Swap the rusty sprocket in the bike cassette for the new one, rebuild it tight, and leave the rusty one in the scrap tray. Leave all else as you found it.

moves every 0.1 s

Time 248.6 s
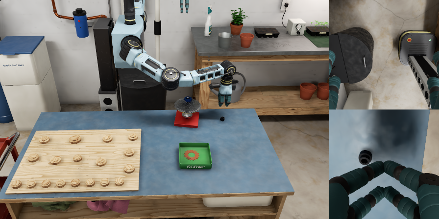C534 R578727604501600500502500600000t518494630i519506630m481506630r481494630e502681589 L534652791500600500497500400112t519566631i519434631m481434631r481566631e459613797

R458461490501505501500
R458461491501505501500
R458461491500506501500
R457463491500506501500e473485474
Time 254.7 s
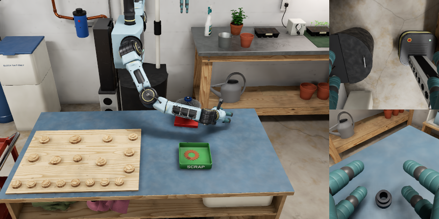C534 R580739594558544569577500436044t519469631i519530631m481530631r481470631e477702581 L534652791500600500497500400112t519566631i519434631m481434631r481566631e459613796

R498513501
R498515501t500502499i500498500m500498500r500502500
R499512501t500504499i500493499m500493499r500507499
R499507500t500501500i500499500m500499500r500501500
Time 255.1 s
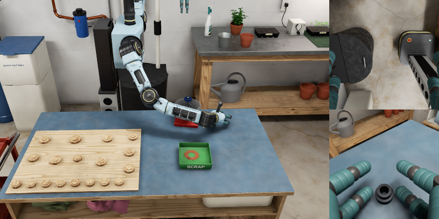C534 R580744595558544569577500436026t519478630i519521631m481521631r481479630e478703582 L534652791500600500497500400112t519566631i519434631m481434631r481566631e459613796

R499503500t500505500i500493499m500494499r500506499
Rt500507498i500490497m500490497r500509497
Rt500500501i500499500m500499500r500501500
Rt500501500i500497499m500495499r500505499
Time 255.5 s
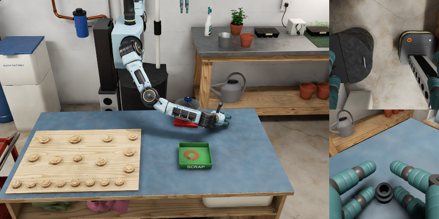C534 R580744595558544569577500436017t519482630i519515629m481519630r481481630e478704583 L534652791500600500497500400112t519566631i519434631m481434631r481566631e459613796

Rt500503499i500494498m500491497r500510497
Rt500505497i500492497m500489496r500511496
Rt500498501i500505502m500500501r500500501
hold
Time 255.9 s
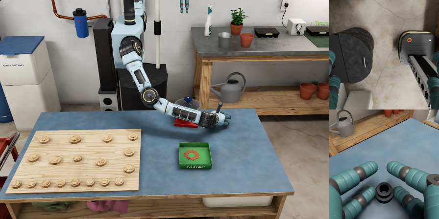C534 R580744595558544569577500436013t519484630i519513629m481519631r481481631e478704583 L534652791500600500497500400112t519566631i519434631m481434631r481566631e459613796

hold
Rr500501501
R499498500
R499496500
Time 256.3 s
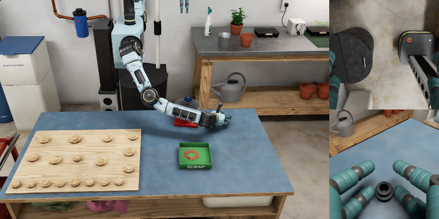C534 R580744595558544569577500436020t519482631i519518631m481520631r481480632e478704583 L534652791500600500497500400112t519566631i519434631m481434631r481566631e459613796

R499493500497500502500e498493493
R499489501492500507500r500502499
R499489502487500511500
R499492502484500513500m500498500
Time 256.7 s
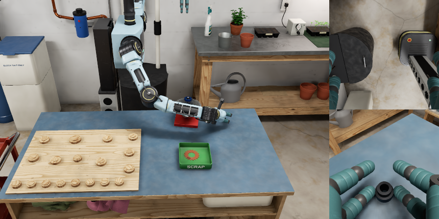C534 R580742595554555564577500436020t519482631i519518631m481520631r481481632e477700579 L534652791500600500497500400112t519566631i519434631m481434631r481566631e459613796

R499496502483500513500
R500498501483500513500r500502499
R500499501484500513500
R500499501484500513500
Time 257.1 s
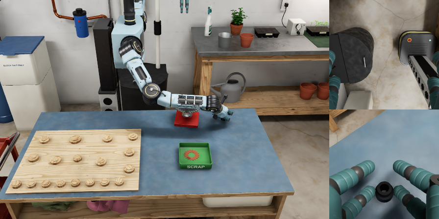C534 R580742595543574551577500436020t519482631i519518631m481520632r481481631e480695577 L534652791500600500497500400112t519566631i519434631m481434631r481566631e459613796

R499500501484500513500m500497499
R499500501483500513500
R499501501483500513500
R500501501483500513500m500497499
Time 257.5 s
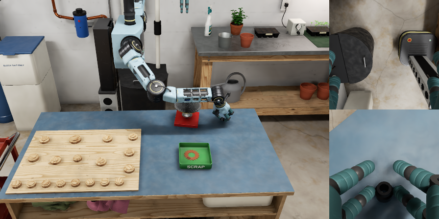C534 R580743595530589536577500436020t519482631i519518631m481519631r481481631e486691578 L534652791500600500497500400112t519566631i519434631m481434631r481566631e459613796

R500501502484500514500
R499501501483500514500
R499501501483500513500
R499501501483500513500r500503499
